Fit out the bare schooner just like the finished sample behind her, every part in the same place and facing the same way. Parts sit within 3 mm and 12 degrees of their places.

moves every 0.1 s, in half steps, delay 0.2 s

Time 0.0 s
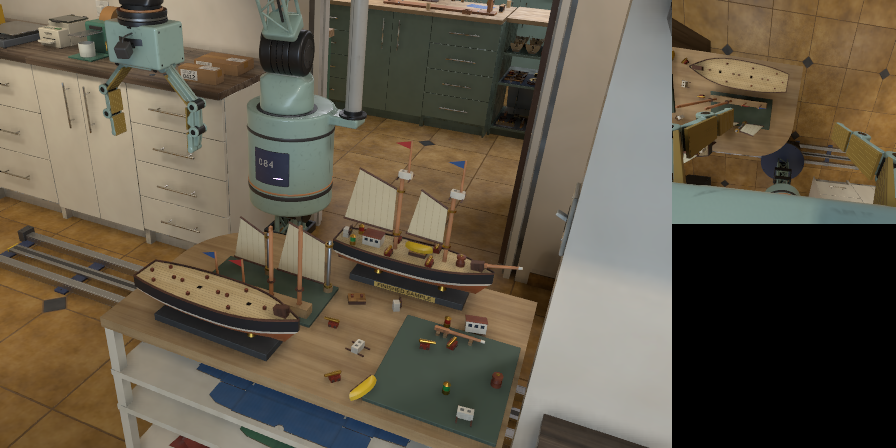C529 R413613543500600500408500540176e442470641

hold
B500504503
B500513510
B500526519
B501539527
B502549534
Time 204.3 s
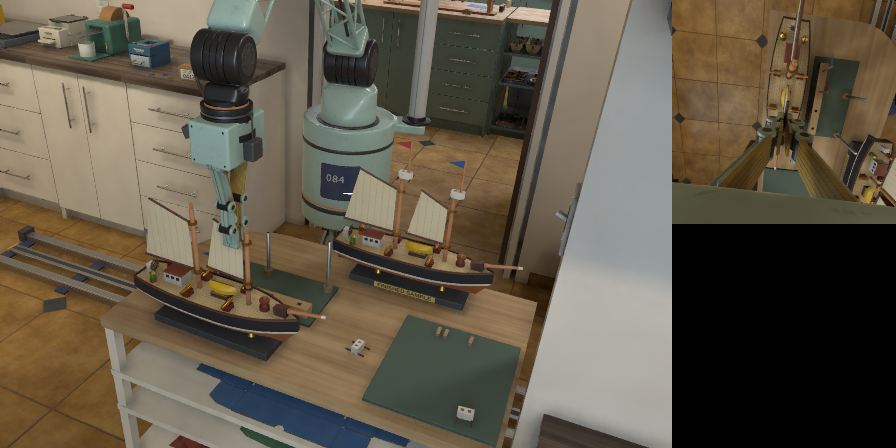C529 R457643501501600500543500590002e484490593

R500512500
hold
hold
R500500500
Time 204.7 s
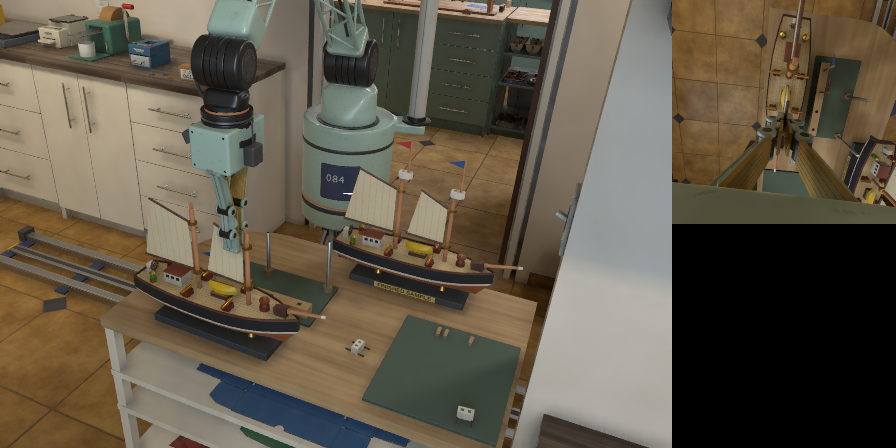C529 R457645501501600500543500590002e484491593

hold
hold
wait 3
R500500500500500500510
R500500500500500500507
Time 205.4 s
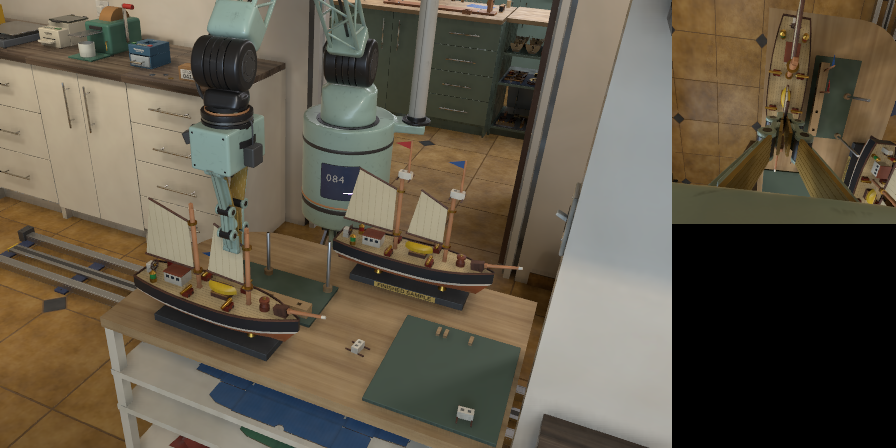C529 R457645501501600500543500590002e484491593

hold
hold
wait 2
R500476500500500500517
R500448500
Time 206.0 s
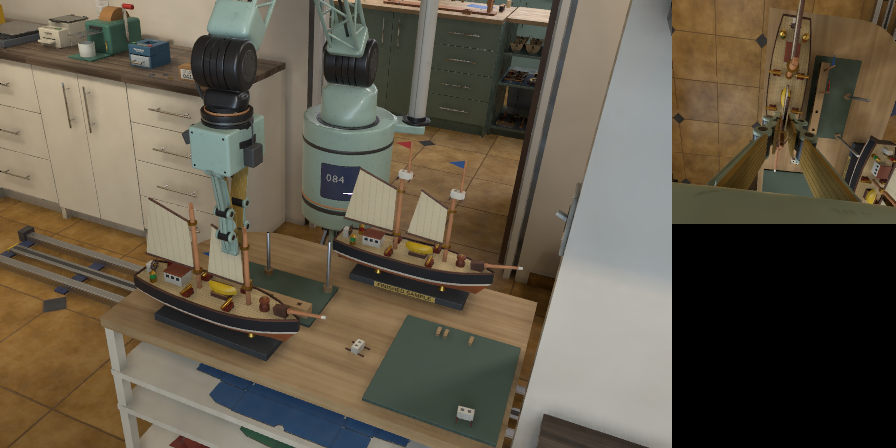C529 R457645501501600500543500590013e484491593

R500424500
R506418498502498499500
R532434496502490499500
R563460492502482499500
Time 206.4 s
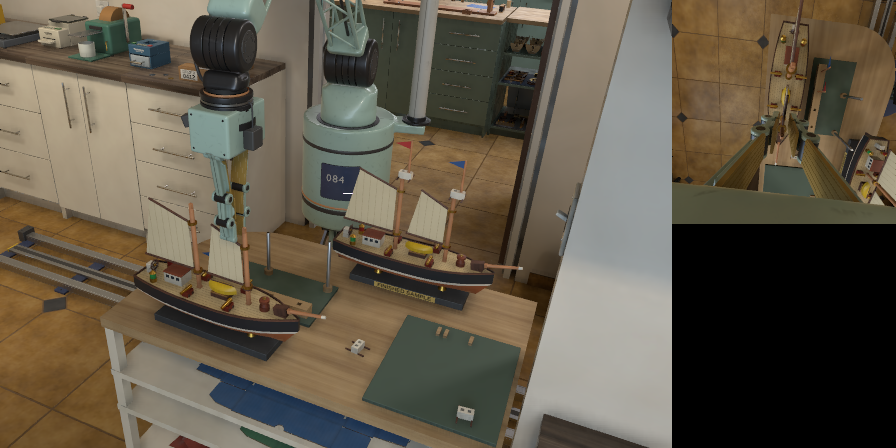C529 R457635501500600499543501590024e485487597

R583502489503474501500
R589536487502466499500
R589554487500458500500
R587558488499452498500
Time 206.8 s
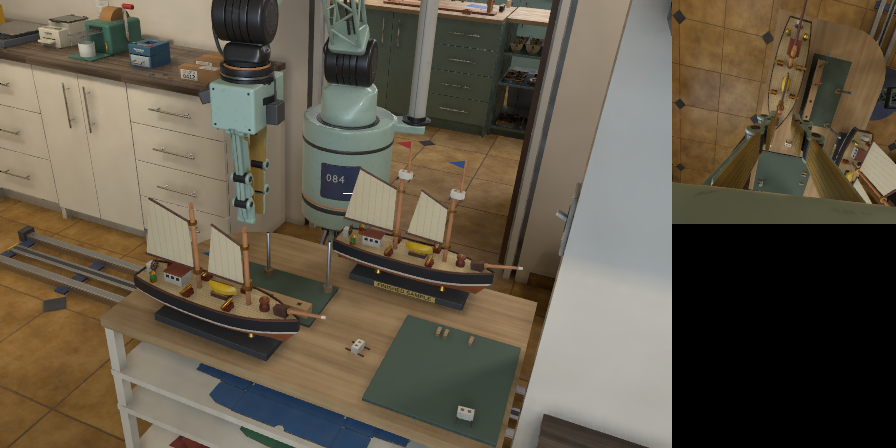C529 R469626500500600500531500595030e492483599

R585562490499444498500
R581564490499438498500
R577564491499436498500
R575568492499436498500
